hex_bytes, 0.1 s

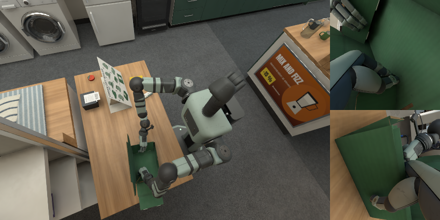R -73 1158 220, -39 88 -26, 31 -14 -94, 37, tips 13 20 104, 17 72 105, 3 68 105, -11 68 102. L -54 1179 36, -31 93 -19, 40 -6 -92, 0, tips 21 -32 105, 18 -40 105, 4 -36 100, -10 -38 100. Base. Camera 1197, 8 91 41, 100 -9 0

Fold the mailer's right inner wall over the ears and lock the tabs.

7FE7FB803800800800B3280681F7FB8007EF8008007EE8018007F2800800800800800800800FFF800800800800800800800800800800800800800800800
